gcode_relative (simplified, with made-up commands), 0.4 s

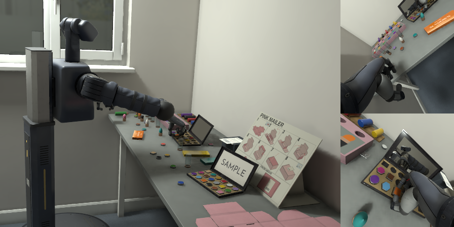R 624 -112 10, 4 -1 -100, 94 -35 4, 11, tips 18 27 107, 18 63 108, 6 43 71, -10 41 63, -21 39 57. L 383 323 80, 4 2 -100, -94 34 -3, 22, tips 16 -21 106, 17 -72 108, 6 -43 74, -9 -40 66, -21 -39 59. Base. Camera -599 -1757 659, 56 79 -24, 82 -56 6

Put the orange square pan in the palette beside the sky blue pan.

T1 G91 G1 X-0.8 Y-0.2 Z-1.0 A0.0 B0.0 C0.0 S9.2
T1 M100 (index) -0.3 1.5 0.9
